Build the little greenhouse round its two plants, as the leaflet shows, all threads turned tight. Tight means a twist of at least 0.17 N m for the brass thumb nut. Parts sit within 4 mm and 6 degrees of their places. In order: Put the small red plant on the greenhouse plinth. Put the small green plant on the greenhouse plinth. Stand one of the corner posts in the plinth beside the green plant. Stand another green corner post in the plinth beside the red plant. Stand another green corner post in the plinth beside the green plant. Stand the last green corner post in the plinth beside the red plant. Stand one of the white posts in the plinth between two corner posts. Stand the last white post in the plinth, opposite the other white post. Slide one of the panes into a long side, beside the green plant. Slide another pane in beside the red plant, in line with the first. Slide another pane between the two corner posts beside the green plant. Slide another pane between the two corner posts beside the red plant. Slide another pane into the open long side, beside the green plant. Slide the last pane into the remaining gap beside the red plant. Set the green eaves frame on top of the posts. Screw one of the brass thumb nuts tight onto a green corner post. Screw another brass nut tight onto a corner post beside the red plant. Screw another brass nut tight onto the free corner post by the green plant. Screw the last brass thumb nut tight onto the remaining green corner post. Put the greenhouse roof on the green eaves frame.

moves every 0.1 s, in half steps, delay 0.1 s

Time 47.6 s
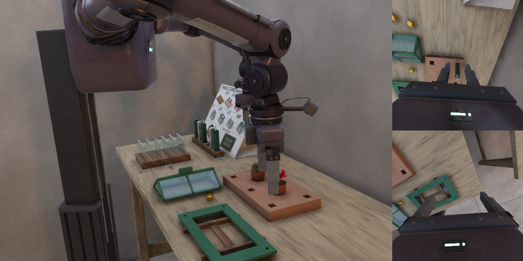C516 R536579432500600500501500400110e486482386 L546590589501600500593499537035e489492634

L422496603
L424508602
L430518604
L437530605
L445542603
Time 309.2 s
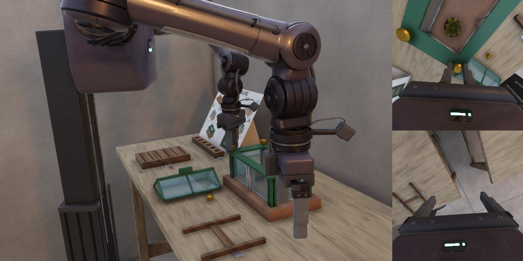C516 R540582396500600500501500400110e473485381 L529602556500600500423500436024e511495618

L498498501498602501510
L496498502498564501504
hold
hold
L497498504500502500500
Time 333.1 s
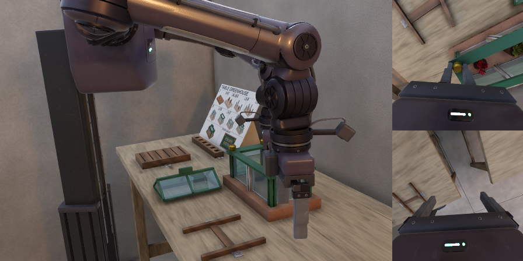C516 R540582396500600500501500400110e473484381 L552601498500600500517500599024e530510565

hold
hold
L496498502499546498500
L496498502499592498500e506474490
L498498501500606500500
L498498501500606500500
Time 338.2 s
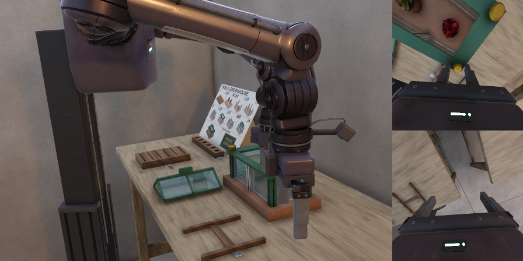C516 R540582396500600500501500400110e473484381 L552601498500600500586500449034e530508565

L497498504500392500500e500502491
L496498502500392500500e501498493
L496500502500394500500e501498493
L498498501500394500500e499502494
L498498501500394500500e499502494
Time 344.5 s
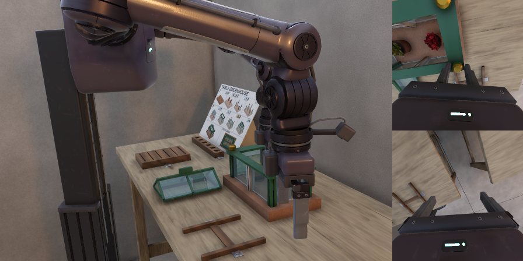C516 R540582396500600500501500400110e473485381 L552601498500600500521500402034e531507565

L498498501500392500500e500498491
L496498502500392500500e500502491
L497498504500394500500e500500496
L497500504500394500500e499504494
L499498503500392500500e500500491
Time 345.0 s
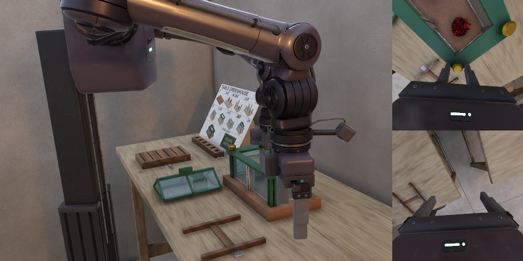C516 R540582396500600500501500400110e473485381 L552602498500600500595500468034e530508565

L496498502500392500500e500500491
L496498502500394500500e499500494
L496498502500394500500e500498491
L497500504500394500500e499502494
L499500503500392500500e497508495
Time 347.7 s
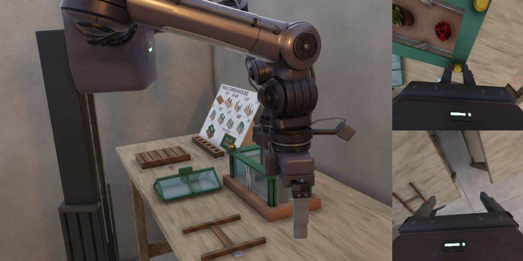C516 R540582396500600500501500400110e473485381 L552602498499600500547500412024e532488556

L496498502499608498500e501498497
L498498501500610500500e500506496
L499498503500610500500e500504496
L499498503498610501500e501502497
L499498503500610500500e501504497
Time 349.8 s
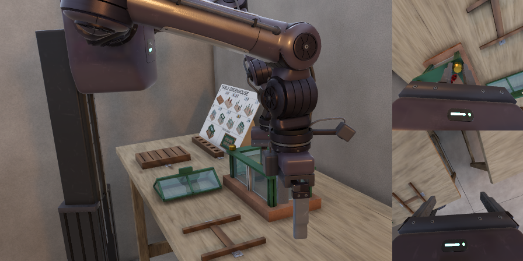C516 R540582396500600500501500400110e473485381 L552602498500600501405499532025e532486554

L499498503498586501500
L499498503500552500500
hold
L498498501500504500500
hold
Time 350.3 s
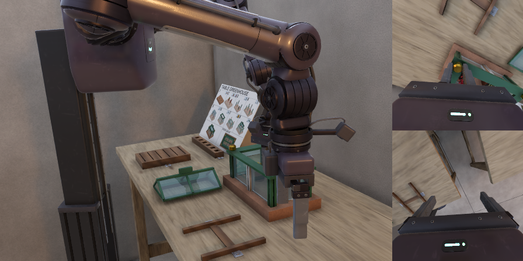C516 R540582396500600500501500400110e473484381 L552602498500600501432499573024e531484553

hold
L499498503500500500510
hold
hold
hold
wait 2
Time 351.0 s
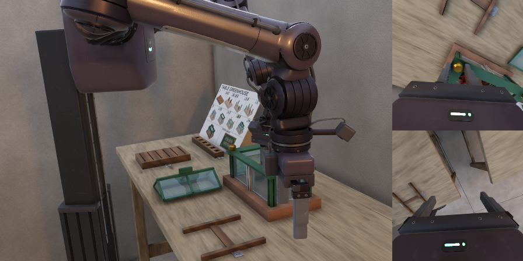C516 R540582396500600500501500400110e473484381 L552602498500600501432499573034e531484553

hold
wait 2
L496480502499498498500
L494460505499490498500
L487452515500468500500
L477456526500444500500
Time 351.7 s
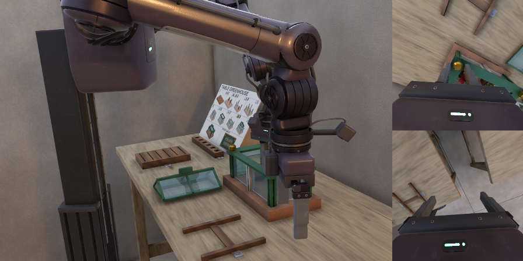C516 R540582396500600500501500400110e473484381 L551596499500600500427500569034e532480557

L467464533500434500500
L457472536500432500500
L445480539500432500500
L432486543500432500500
L420492546500432500500
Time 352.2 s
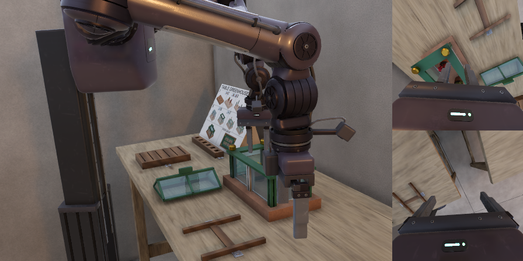C516 R540582396500600500501500400110e473484381 L540588508500600500401500512034e532480573

L411498551502432499500
L406504553500432500500
L403508557500430500500
L404512559500430500500
L408518559500432500500e492528535
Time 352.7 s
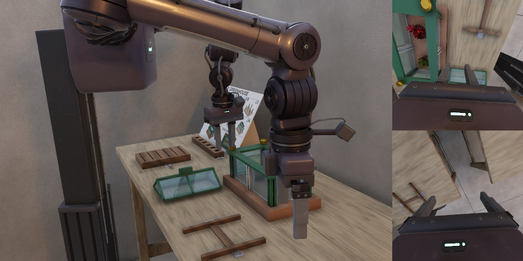C516 R540582396500600500501500400110e473484381 L517588521501600500411501454034e530485585

L416522557501432502500
L424524555501430502500
L436528557500430500500
L444530555500432500500
L454532553500432500500
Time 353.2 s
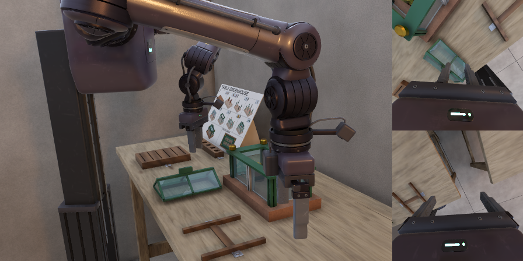C516 R540582396500600500501500400110e473485381 L494595538500600501464501407034e525497599

L464536550500432500500e454546566
L472540549500434500500e434554580
L478542548500438500500e427544579
L487538537500452500500e442526556
L492534526500466500500e463512533
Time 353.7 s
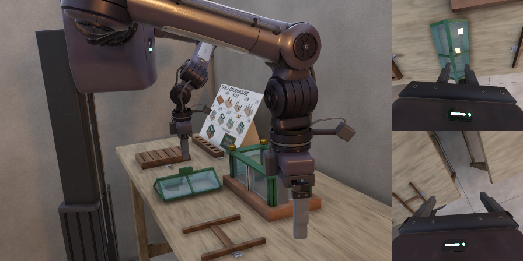C516 R540582396500600500501500400110e473485381 L486606551499600501526501403034e509509617

L496520511500482500500
L499506503
hold
hold
L497518504499500498500
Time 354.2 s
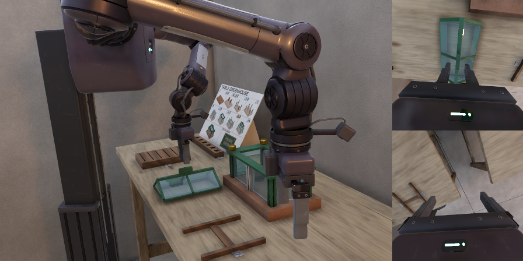C516 R540582396500600500501500400110e473484381 L486610553499600501537501407034e506509619

L499538503498500496500e484520508
L499544503e477528508
L499540503e486524502
L498524501
hold
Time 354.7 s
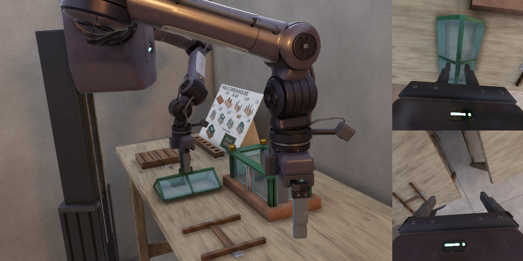C516 R540582396500600500501500400110e473485381 L486619553501600500537500407034e503515620

hold
L499500503500500500466
hold
hold
hold
hold
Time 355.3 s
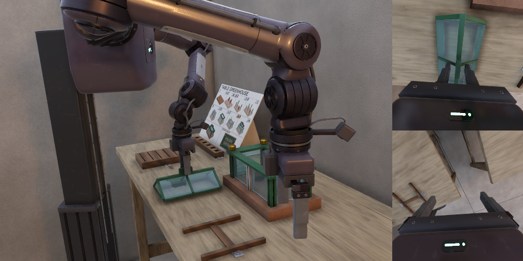C516 R540582396500600500501500400110e473485381 L486620553501600500536500407034e503515620

hold
hold
hold
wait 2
L498478501
L498454496498498501500
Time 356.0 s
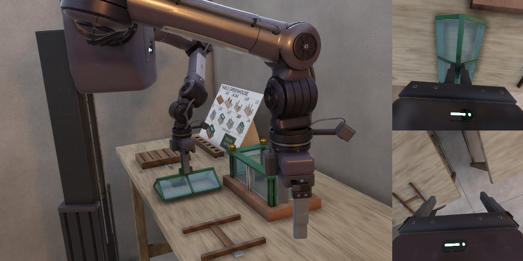C516 R540582396500600500501500400110e473485381 L486619553500600500537500407011e503514620

L502428481498492501500
L507408463500486500500
L516402448502478499500e580476429
L526404437500470500500e598438403
L535406433500466500500e595398398
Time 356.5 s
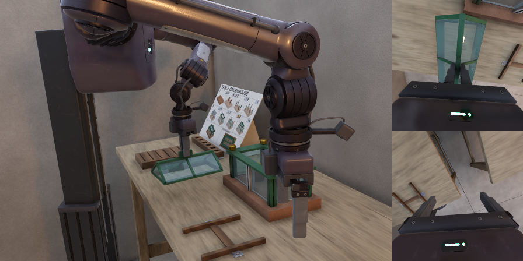C516 R540582396500600500501500400110e473484381 L489597544500600499549499413011e518506607

L539408437502460499500e571374402
Re503500501 L550412448500452500500e534366431
L564420459498446501500e502376472
L581430480498442501500e482416513
L598442498499438498500e475440527
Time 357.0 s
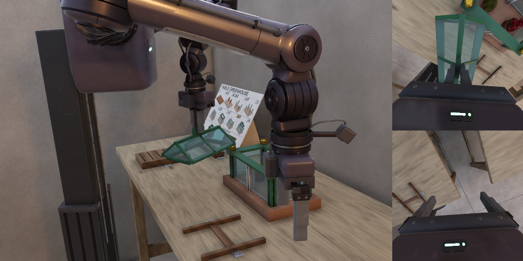C516 R540582396500600500501500400110e473485381 L504573529500600500582500443011e526474594

L607460516500436500500e475456532
L613474524500436500500e481478529
L614486526499438498500e489498519
L610498523499440498500e500508504
L602514514500442500500e513518485
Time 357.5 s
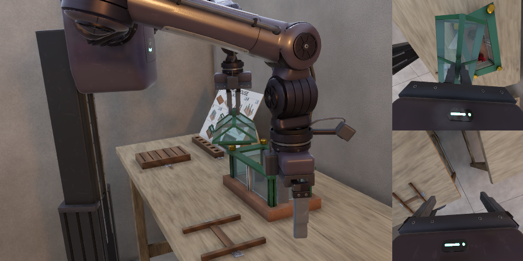C516 R540582396500600500501500400110e473485381 L536565533500600500600500501011e521469600

L590532504500448500500e522528472
L563554497501464497500e525538468
L536572496501480497500e523542469
L513568499499490498500
L500550500
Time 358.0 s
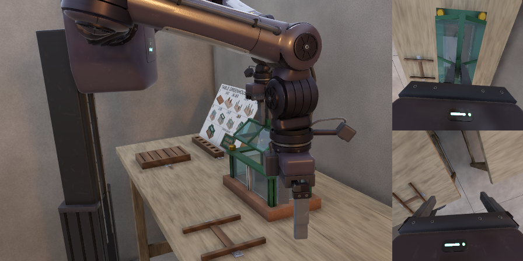C516 R540582396500600500501500400110e473485381 L555579533500600500593500537011e526479594

L495526503e506526493
L496506502e504516494
hold
hold
hold
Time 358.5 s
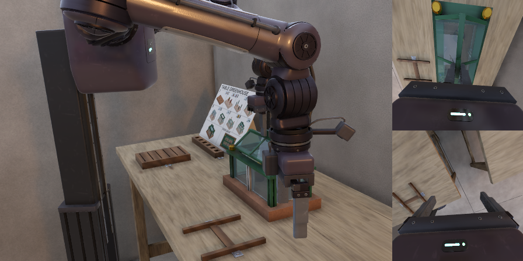C516 R540582396500600500501500400110e473485381 L555584533500600500593500537011e527482594

hold
L497500504
L495504504
L495508504
L497510504
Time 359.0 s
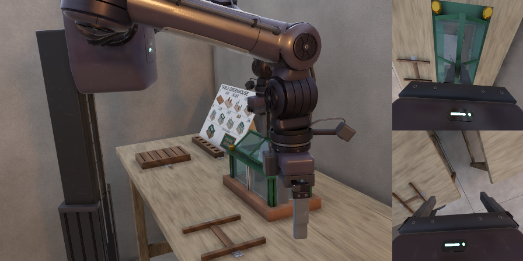C516 R540582396500600500501500400110e473485381 L554586533500600500593500537011e527483594

L499510503
L498508501
L496508502
hold
hold
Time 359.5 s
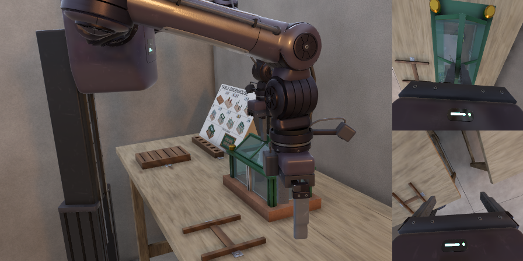C516 R540582396500600500501500400110e473485381 L554588533500600500593500537011e527484593

hold
L499500503499500498521
hold
hold
hold
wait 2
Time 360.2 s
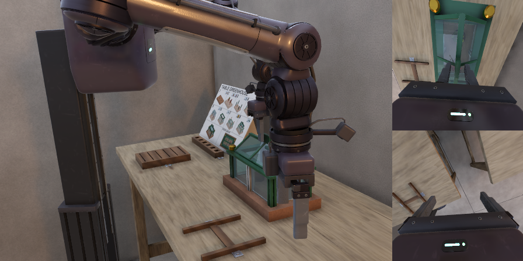C516 R540582396500600500501500400110e473485381 L555588533501600500593499537032e527484593

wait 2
L496478502
L492454502500500500540
L473436499500500500540
L446428494500500500540
L417436488501500502540e489464514
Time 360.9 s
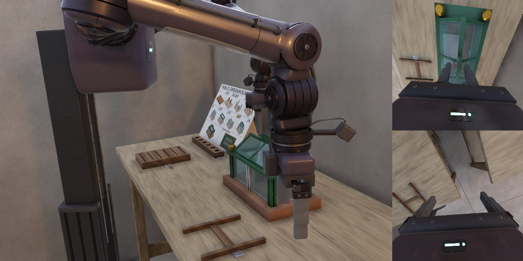C516 R540582396500600500501500400110e473485381 L551578533501600500593499537032e525478597

L395452483499500503540e490454498
L389472479498500501540e495464489
L390486479500500500540e504486480
L414496481501500502532e510498480
L443500487
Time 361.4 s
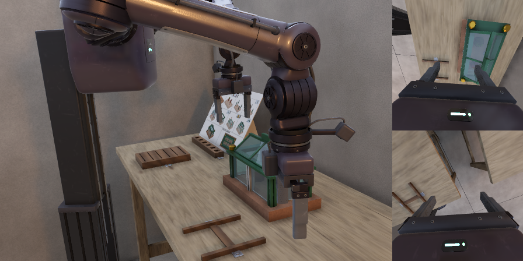C516 R540582396500600500501500400110e473485381 L523568527501600500593499537099e524471595

L471500494
hold
hold
hold
hold
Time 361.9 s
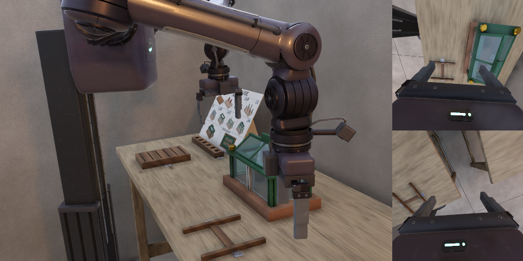C516 R540582396500600500501500400110e473485381 L518568526500600500593500537110e525471593

hold
hold
L497500504
hold
hold
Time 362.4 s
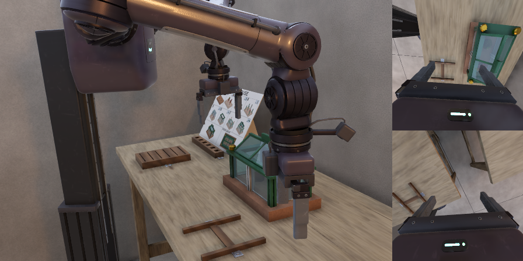C516 R540582396500600500501500400110e473485381 L518568526500600500593500537110e525471593

hold
hold
hold
hold
hold
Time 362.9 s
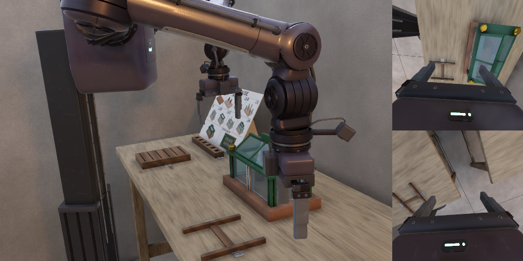C516 R540582396500600500501500400110e473485381 L518568526500600500593500537110e525471593

done
